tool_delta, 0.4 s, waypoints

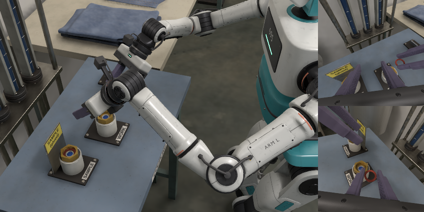R -172 826 884, -59 68 -44, -60 0 80, 37. L -217 767 772, -55 71 43, 61 0 79, 62. Camera 940, 0 70 71, 100 1 0

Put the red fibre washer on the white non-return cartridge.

R510484513500500500491 L500500500
